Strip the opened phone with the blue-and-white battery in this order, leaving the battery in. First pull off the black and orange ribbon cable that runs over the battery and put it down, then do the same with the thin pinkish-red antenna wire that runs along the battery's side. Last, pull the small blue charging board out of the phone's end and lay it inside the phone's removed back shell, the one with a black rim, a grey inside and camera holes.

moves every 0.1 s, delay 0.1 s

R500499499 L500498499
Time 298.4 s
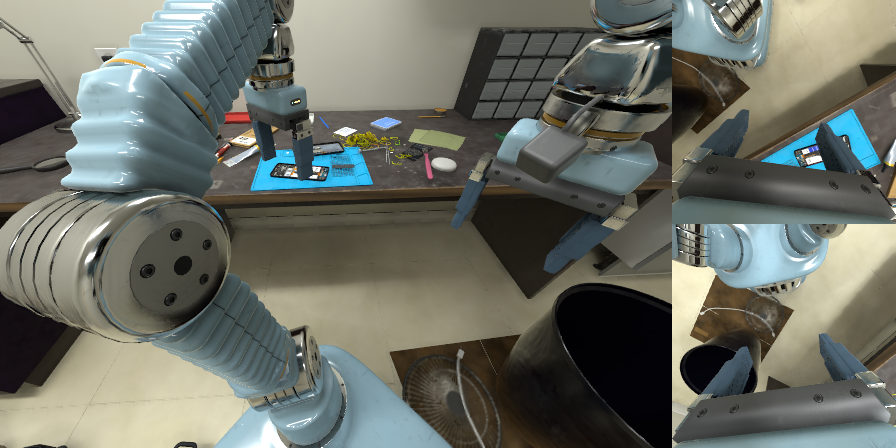C544 R556554297500600500425500566094e571535229 L481555342500600500425500566094e468534273

R492500507504497499500 L502500505501504498500
R481503521510493497460 L504504515502510495500
R468506535516489496460 L506508526503517493500
R460508545521486495460 L508509533503522491460
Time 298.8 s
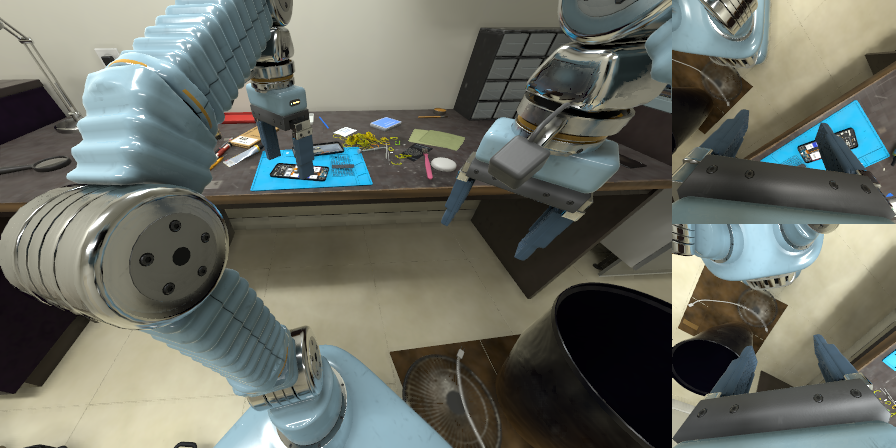C544 R553555300502600506422497562080e570535229 L482556345503600501429502571094e467534275

R454509550524484494460 L509510537504524489460
R452508552525483493460 L510511538504525489460
R452508552525483494463 L510511538505525489464
R452508552525482494500 L510511538505526489500
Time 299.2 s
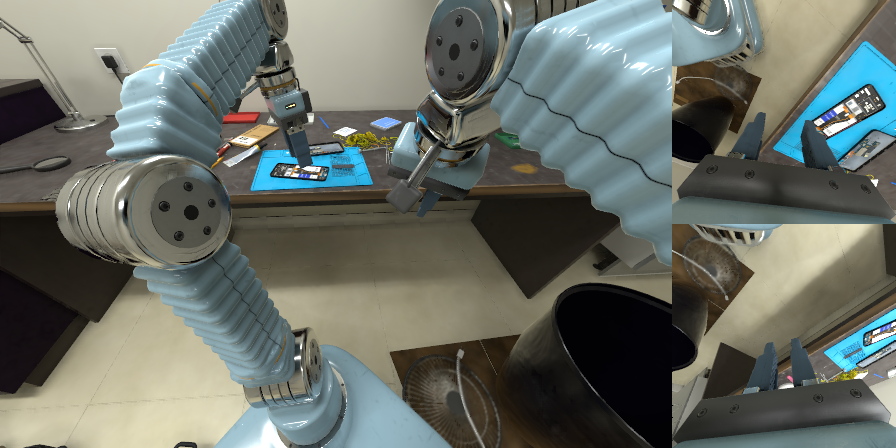C544 R535559320505593537410488542022e565535232 L486560360518598502457506590051e464535287

R451507551526482494500 L510510537505525489500
R450506551526483494500 L510510536504525489500
R449506551526483494500 L509510532504523489500
R449505552526482494500 L508511528504521490500
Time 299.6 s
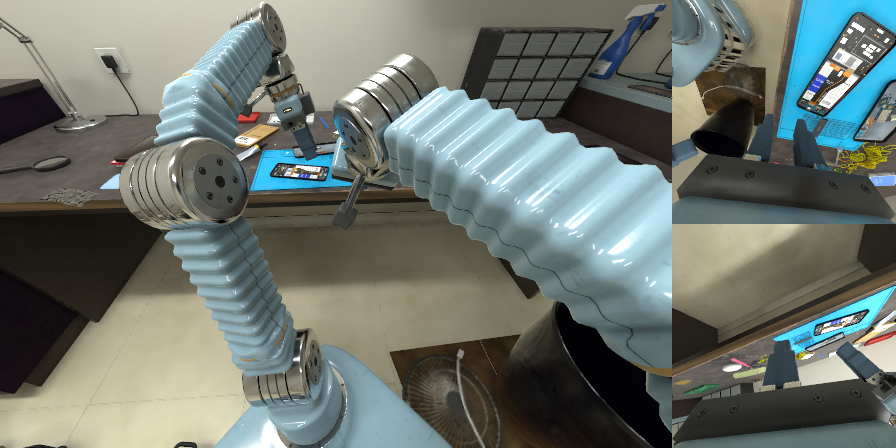C544 R513563344499572570402487511000e558536237 L490566378535594497497504600029e462538302

R450506550526482494500 L508513521503515493500
R451506549526483494500 L508518516502508497500
R455510545522486495500 L507518510501503499500
R461514540517490498500 L505516506
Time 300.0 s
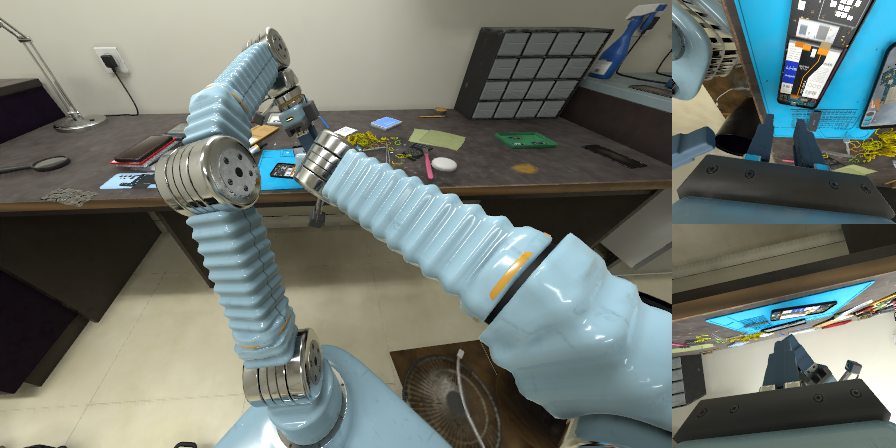C544 R492567364485545588401496485000e549540246 L493573386541591493516500599029e463543313

R469517535513495500500 L503510503
R476516529509498501500
R482514522507499501500
R488510516505500501500
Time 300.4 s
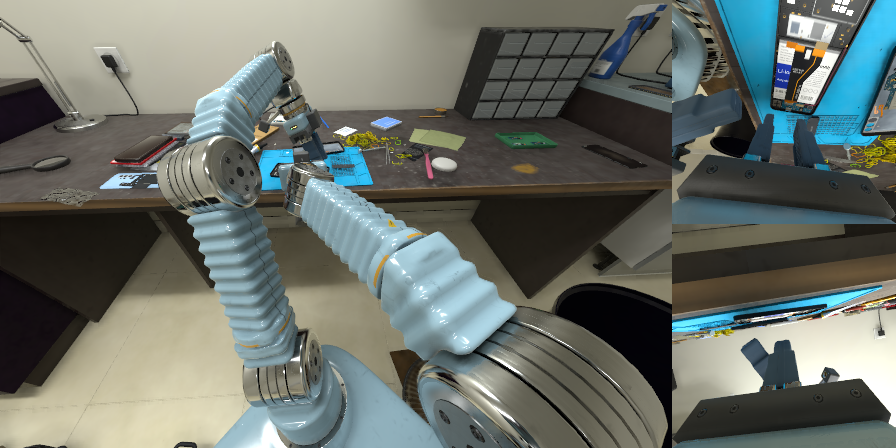C544 R480574378479531593402500478000e536548254 L494577388542591493516500599029e463543314

R493505509
R498501504502500500500
hold
hold
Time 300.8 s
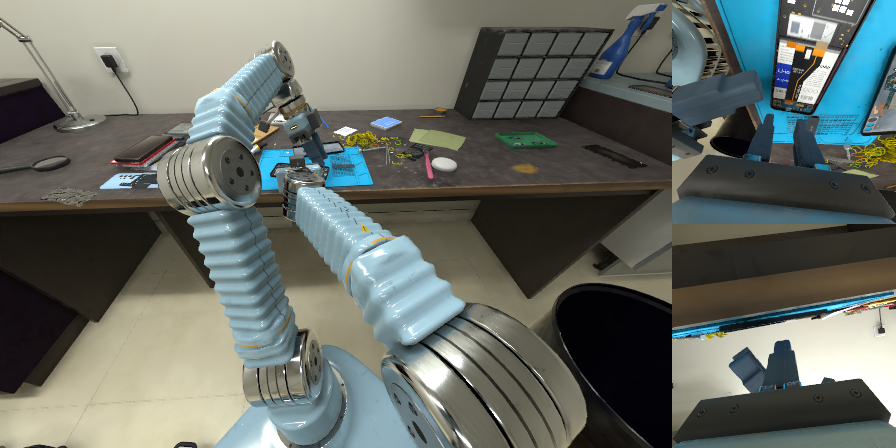C544 R478577382478528594403500478000e530552257 L495577388541591493516500599029e463543314

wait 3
L500498498
R501497498 L500497498
L500497498
hold
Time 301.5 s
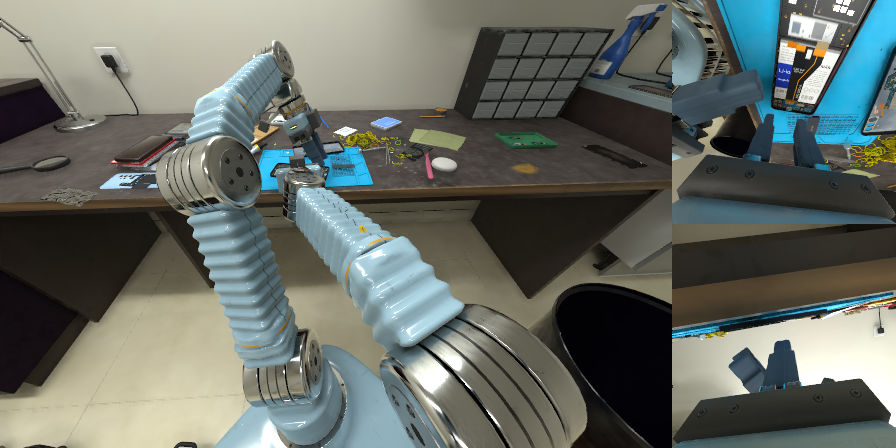C544 R478576381478527594403500478000e529552257 L494577387542591493516500599029e463543314

hold
R499505508 L504508500500500500490
R499512517500499500500 L507517501500499500500
R499516518 L506520502
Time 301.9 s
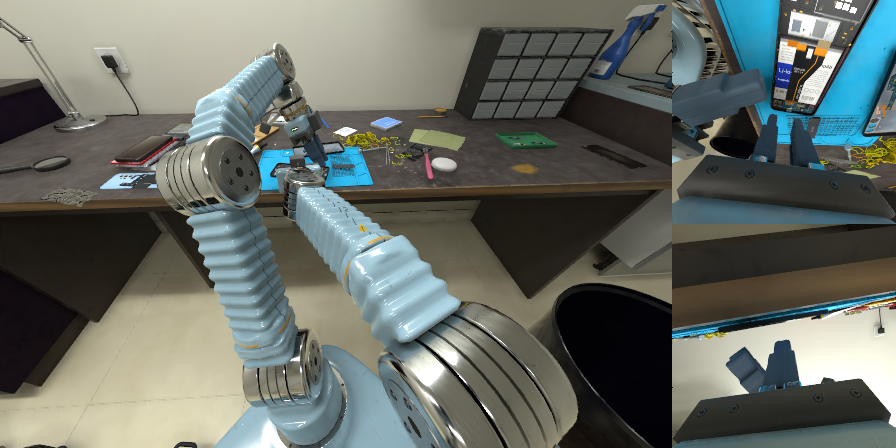C544 R477578384478528594403500478000e529553258 L495579388542591493516500599019e463543314

R499512511 L503516500
R498507504 L501510499
R500504501 L500505499
L500501499
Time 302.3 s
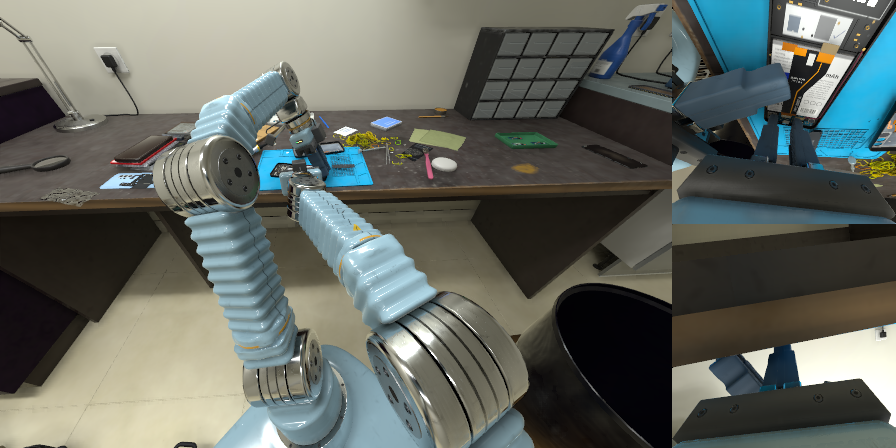C544 R477583388478527594403500477000e527557263 L497585388542591494515500599019e463543313

hold
R500501499
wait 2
R500503499 L500500499500500500491
R500504499
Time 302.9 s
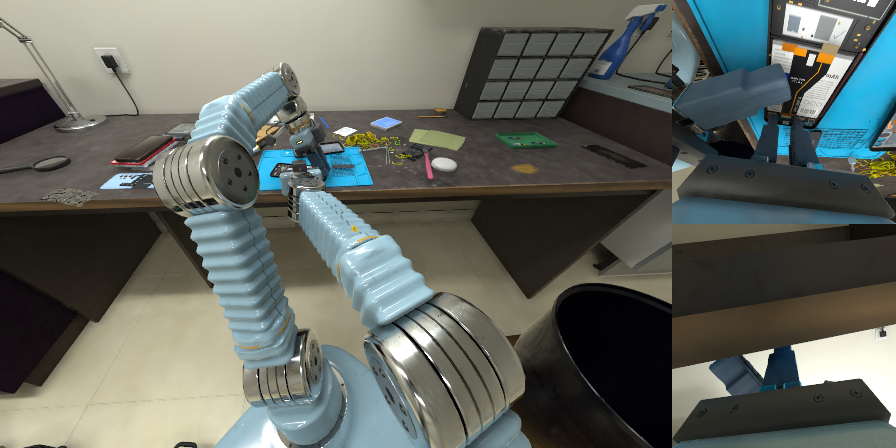C544 R477583389478527594403500477000e527558263 L497586388542591494515500599019e462543313

hold
L500499499
L500498499
L500496499
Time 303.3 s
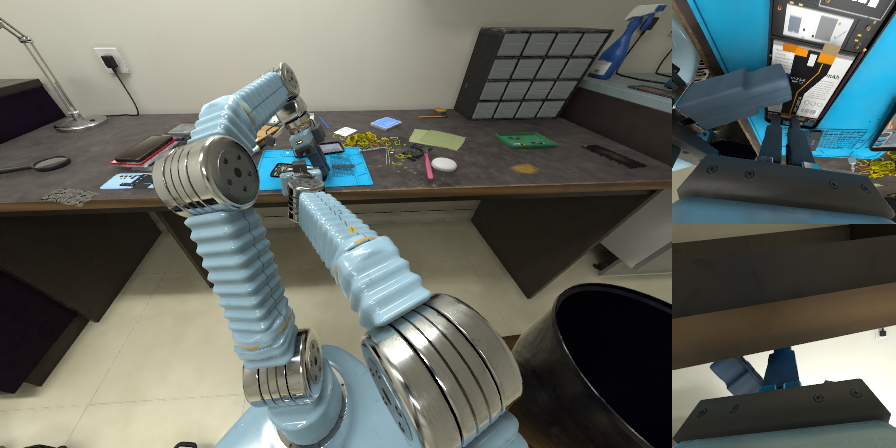C544 R477583389478526594403500477000e526558263 L497586388542591494515500599012e462543313

L500494500
L500492500
L501491503
R501504498 L501489506
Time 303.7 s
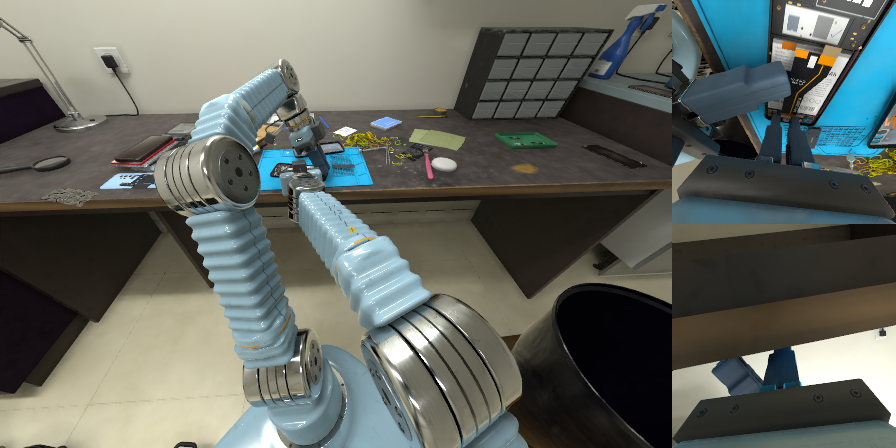C544 R477583389477526594403500477000e526558262 L496584388542591494515500599012e463543314

L502490508
L502492507
L501495504
L500497501
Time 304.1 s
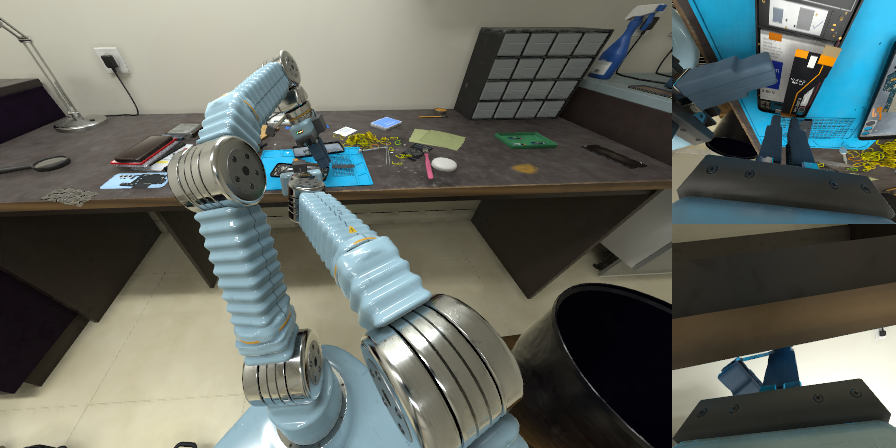C544 R477583389477526594403500477000e526558262 L497581392542591494515500599012e463545318

hold
hold
hold
L515498499500497500500
L530498499500495499500
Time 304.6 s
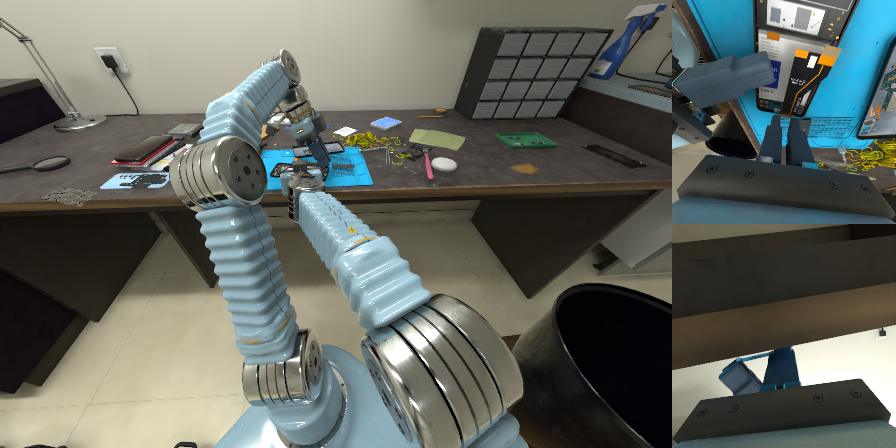C544 R477583389477526594403500477000e526558262 L497581392542591494515500599012e464545318

L542497498500493499500
L545497498500492499500
L545497497501492499500
L541499498501493499500
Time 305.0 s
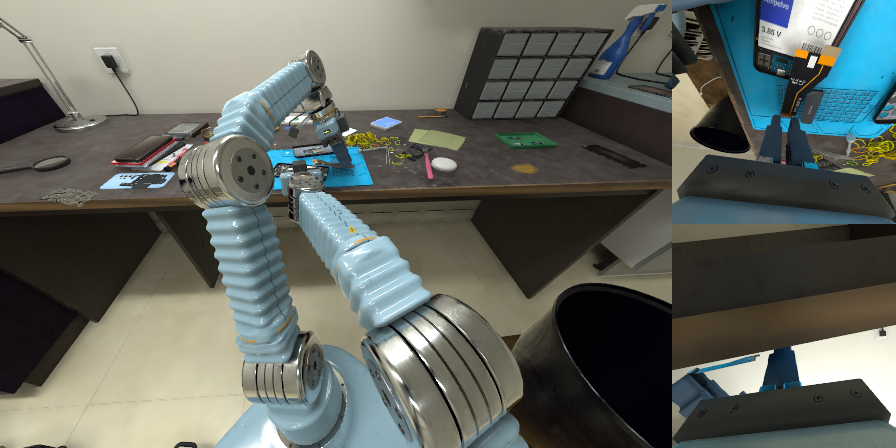C544 R477583389477526594403500477000e526558262 L512580392543590497506500600012e466544318

L535502498500494499500
L526507499500496499500
L516510498
L508510498500499500500
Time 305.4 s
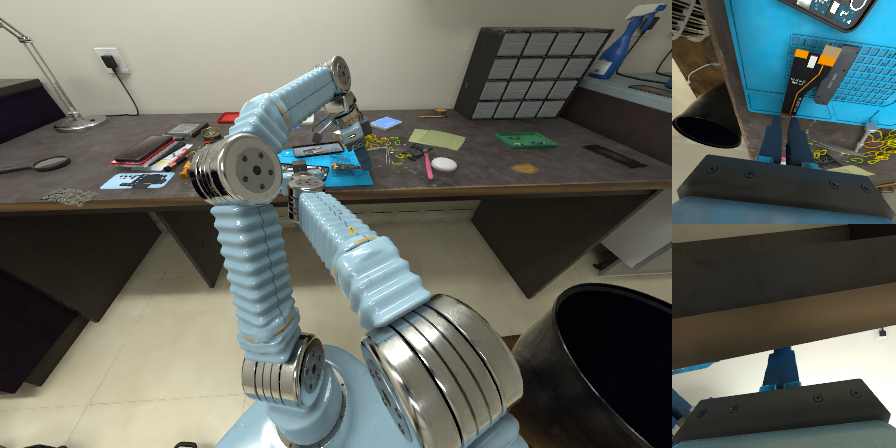C544 R477583389477526594403500477000e526558262 L527583392544590501497500600012e469544319

L503508499
L501504499
L500501499
hold
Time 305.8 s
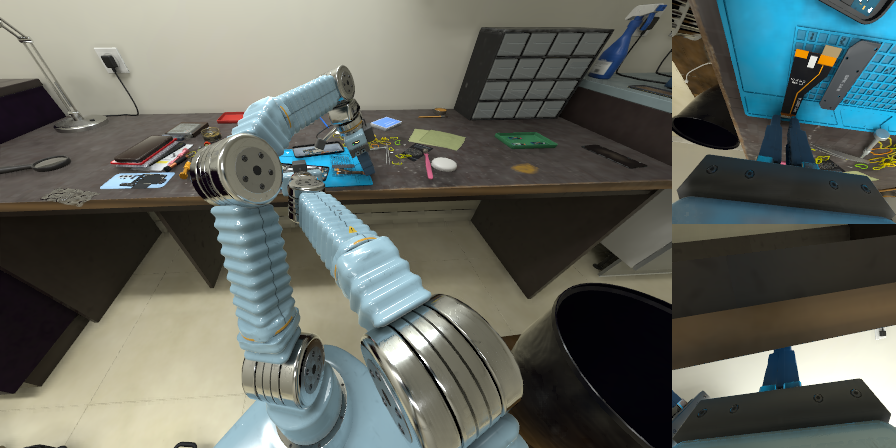C544 R477583389477526594403500477000e526558262 L529586391544590501497500600012e469544319

hold
L500498499500500500518
hold
hold
hold
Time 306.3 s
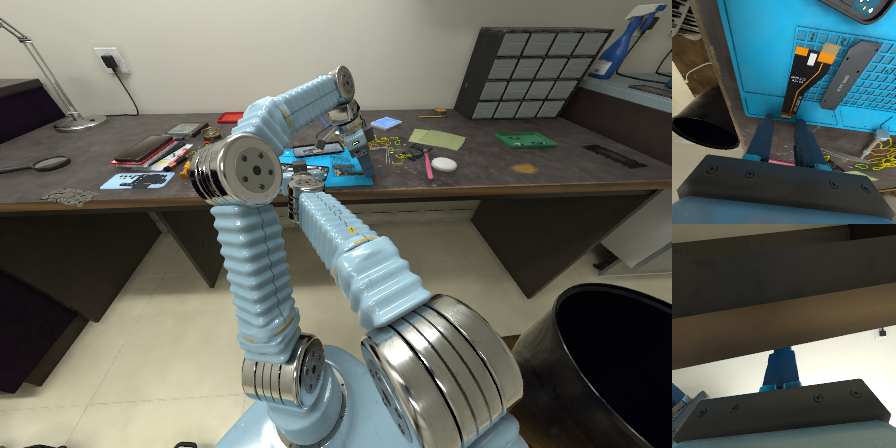C544 R477583389477526594403500477000e526558262 L529586391544590501497500600030e469544319

L498493500
L495483500501501499500
L484480502500503497500
L466486505500505493500
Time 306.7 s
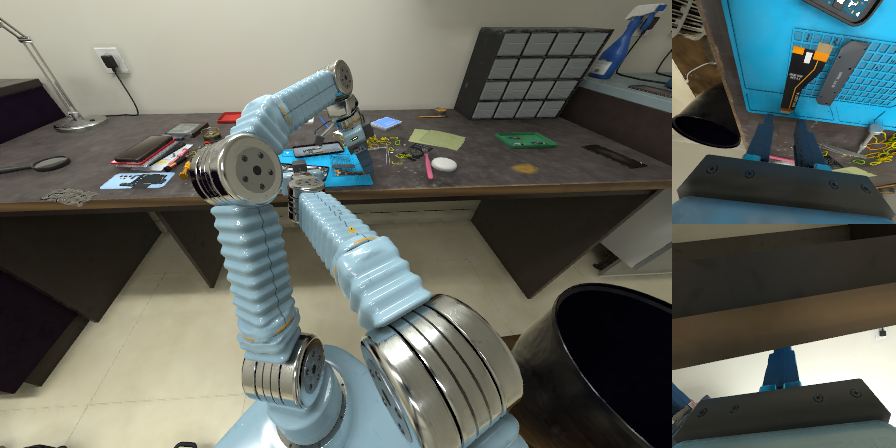C544 R477583389477526594403500477000e526558262 L528584392544590501497500600030e469544319

L453494508499507491500
L449497508499508490500
L452498508499508491500
L458499507500507492500
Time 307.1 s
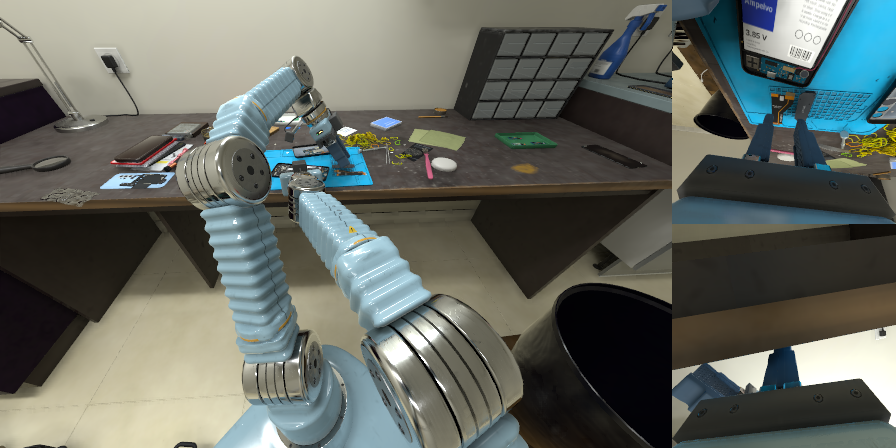C544 R477583389477526594403500477000e526558262 L509580395555583495507501600030e465545319

L468502505500505494500
L481508502500503497500
R500505499 L491511501500502499500
R500506499 L497508500
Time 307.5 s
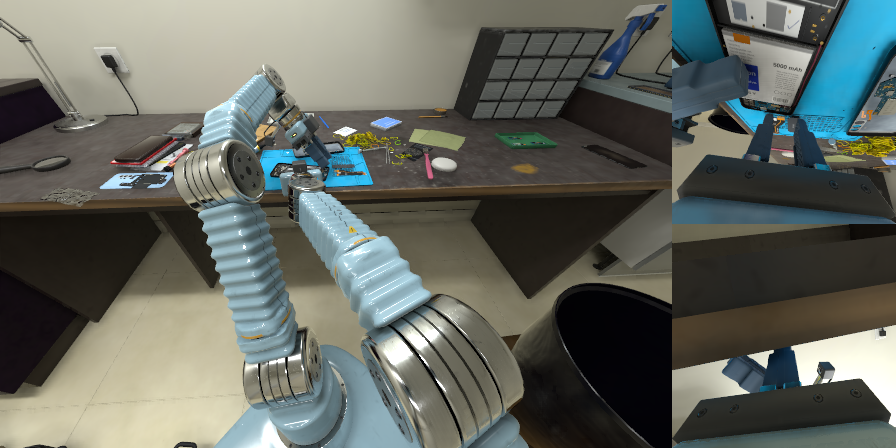C544 R477583388477526594403500477000e526557262 L498582397561579492514500599030e461548322

R501507499 L500505499
R501508498 L500504499
L500503499
hold
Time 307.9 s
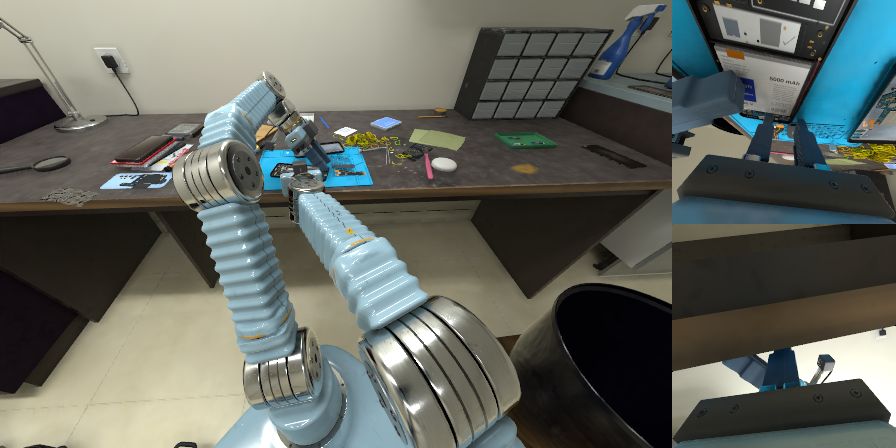C544 R477583388477526594403500477000e525558262 L497585397561579491515500599030e461548323

hold
L500501501
L500501502
L500501504
L501501505
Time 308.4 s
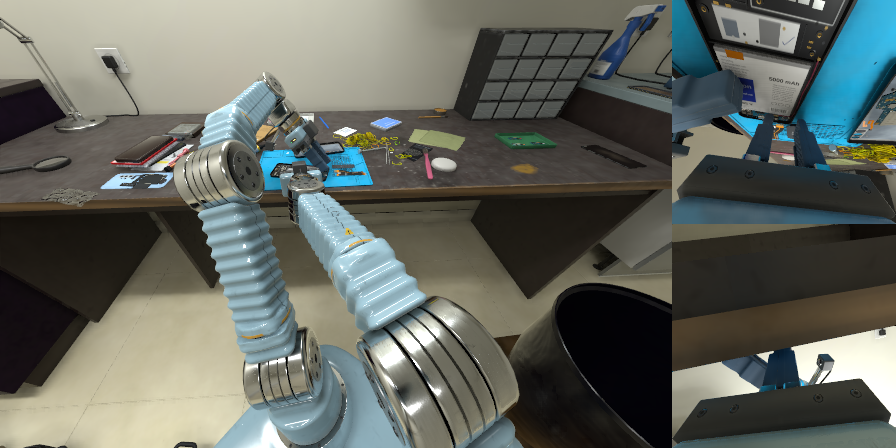C544 R477583389477526594403500477000e525558262 L497585397561579491515500599031e461549323

L501501505
L501501505
hold
hold
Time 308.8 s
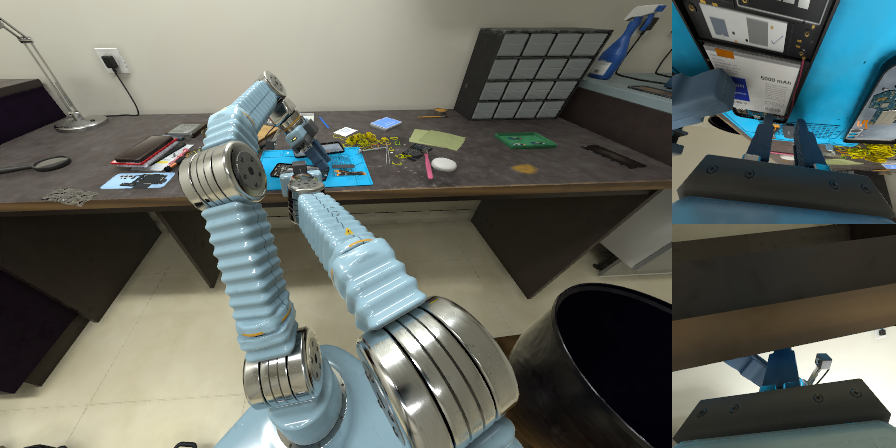C544 R477583389477526594403500477000e525558262 L497585399561579491514500599030e461550325

hold
L501499499
L500497498500500500500
L500494497
L499491498
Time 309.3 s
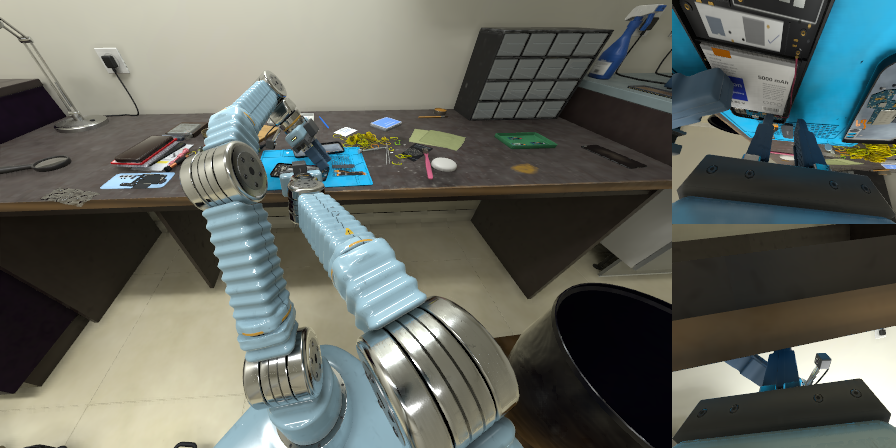C544 R477583389477526594403500477000e525558262 L497585399561579491514500599030e461550325

L492488499502500501500
L482487500504500503500
L470490501507499505500
L462496501509499506479
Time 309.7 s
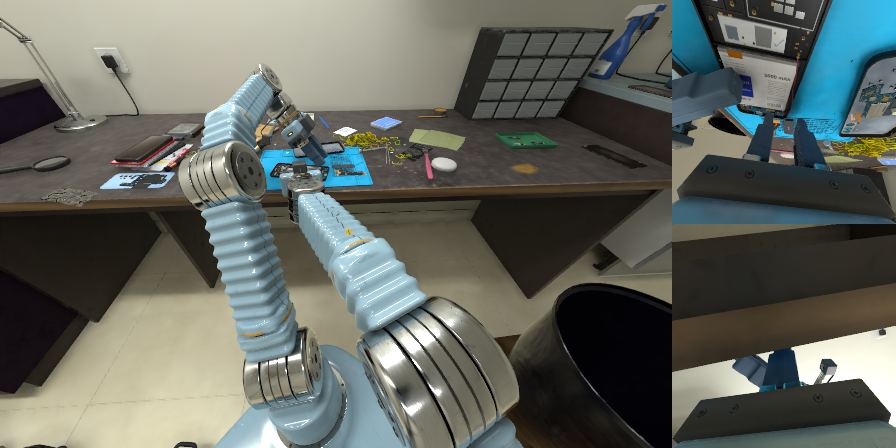C544 R477583389477526594403500477000e525558262 L493581399560580493514498599030e461550325

L461499501509499506500
L467500501507499506500
L479504501505500504500
L488507500
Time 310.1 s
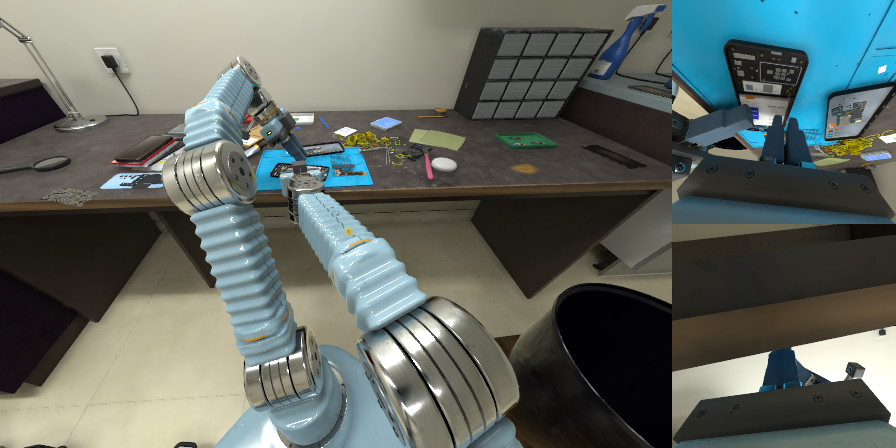C544 R477583389477526594403500477000e525558262 L479581400553585503513488598009e459548320

L494505500
hold
L500499499
R501508499
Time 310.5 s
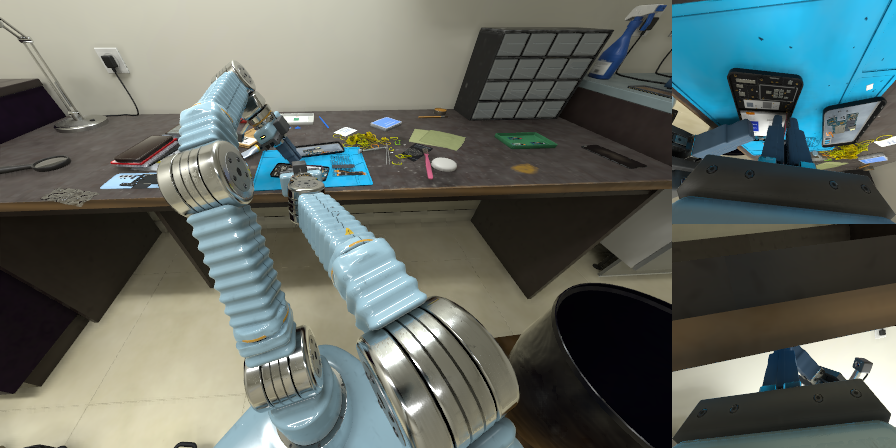C544 R477583389477526594403500477000e525558262 L475583400552586505514486598009e458547319

hold
L500500499
L500503499500499501500
L500504500
L500502499
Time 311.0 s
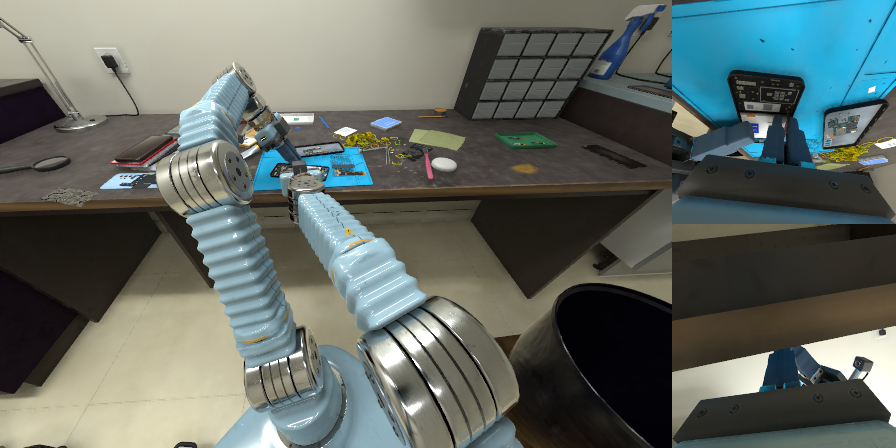C544 R477583389477526594403500477000e525558262 L475584400551586505513486598009e458547319

L499500498498500500500
L499499496494500501500
L499499495491500501500
L499499495491500501500
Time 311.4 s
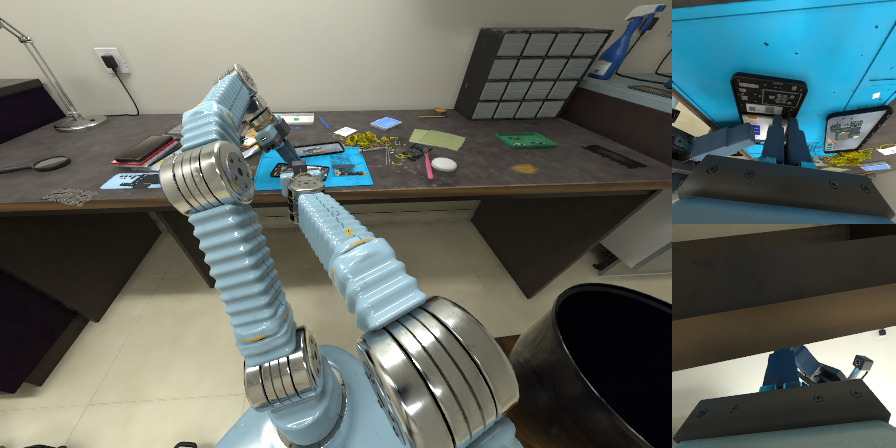C544 R477583389477526594403500477000e525558262 L475585399550587501513492599009e458548320

L499499496493500501500
L500498497496500501500
hold
hold
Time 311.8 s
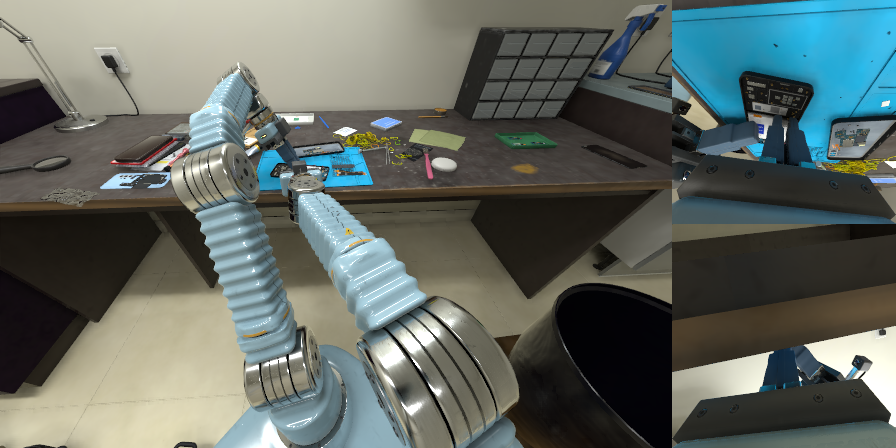C544 R477583389477526594403500477000e525558262 L475585398549587493513500599009e458550324

hold
L501499500498497500500e496503502
L501499501496494500500
L500500502495491500500
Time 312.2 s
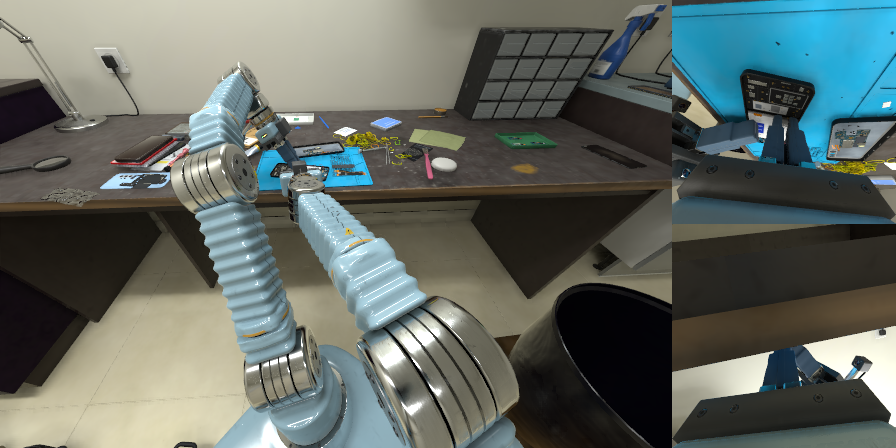C544 R477583389477526594403500477000e525558262 L475585398549587493511502599009e458551325

L501499502495491501500
L501499502495491501500
L501499501496493500500
L501499501498496500500
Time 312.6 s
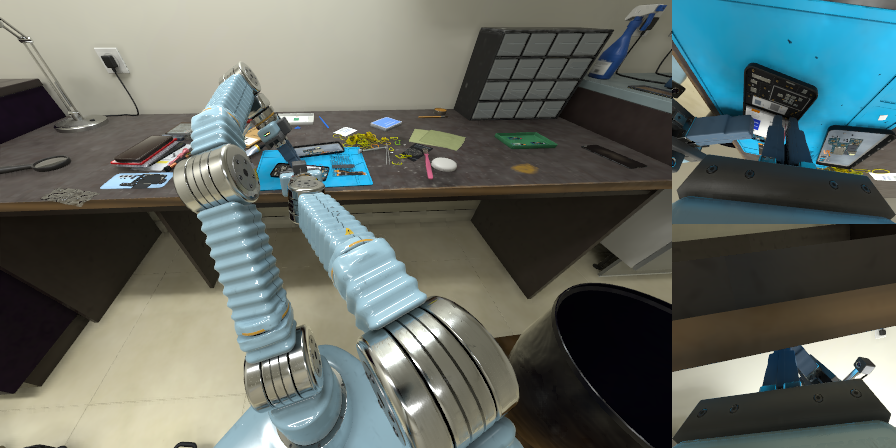C544 R477583389477526594403500477000e525558262 L475585399549587493498509600008e457552326

hold
L500500500
hold
L500500500500500500492
hold
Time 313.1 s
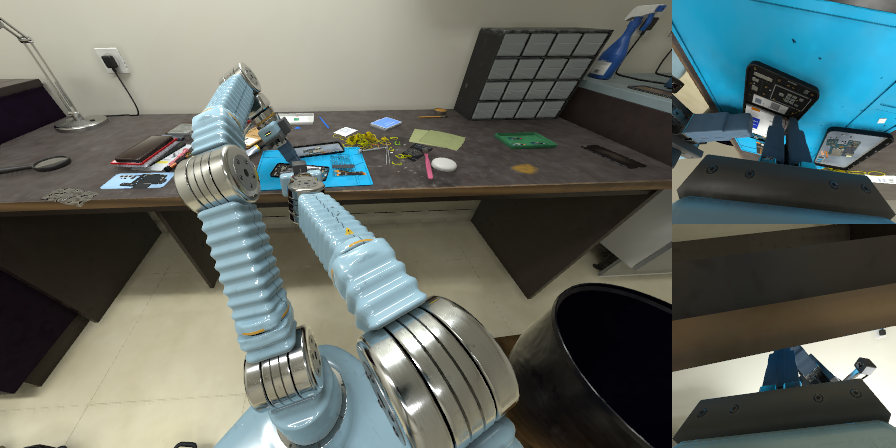C544 R477583389477526594403500477000e525558262 L475585400550586493496511599008e457552327

L500499499500500500500
hold
L501498499
L501496499
L500493499
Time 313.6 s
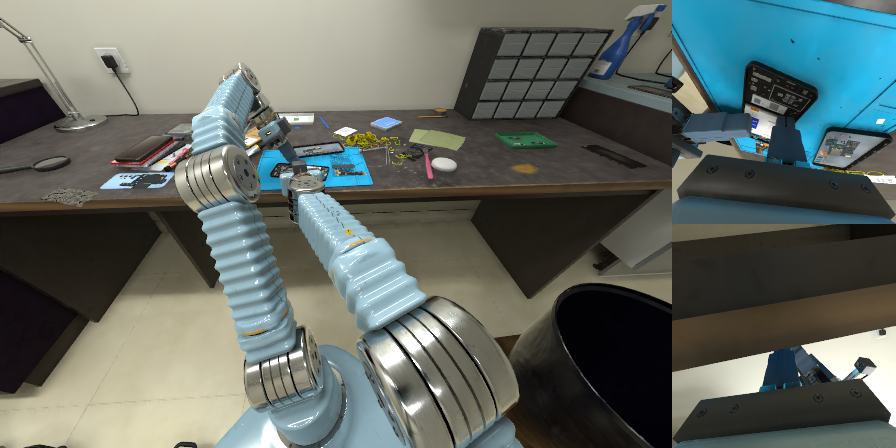C544 R477583389477526594403500477000e525558262 L475585400550586493496511599000e457552327

L500491498
L500490498
L500489499
L500491500
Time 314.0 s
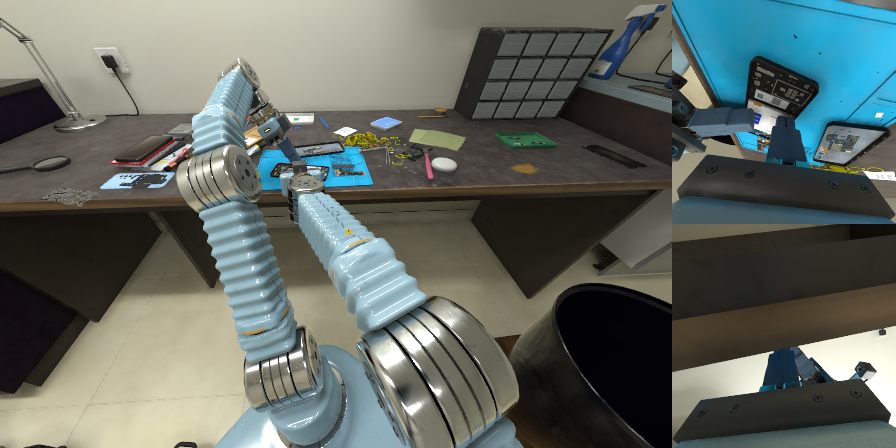C544 R477583389477526594403500477000e525558262 L475583399550587493496511599000e458552327

hold
hold
hold
L512498509500496501500
